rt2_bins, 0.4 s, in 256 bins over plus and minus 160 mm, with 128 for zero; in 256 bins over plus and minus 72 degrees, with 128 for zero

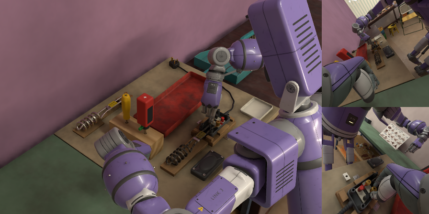R 434 -48 904, -1 0 -100, -56 83 0, 5, tips 14 34 124, 16 63 125, 6 44 64, -10 42 56. L 329 359 982, 0 0 -100, -36 93 0, 0, tips 21 -44 80, 17 -46 124, 6 -44 75, -10 -40 66. Base. Camera -335 856 1926, 58 -50 -64, -64 -77 2

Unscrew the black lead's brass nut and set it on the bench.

0 128 127 128 127 128 59 233 128 125 128 127 129 128 128 128 129 128 127 131 128 128 128 128 128 128 255 128 128 128 128 128 128 128 128 128 128 128 128 128 128 128
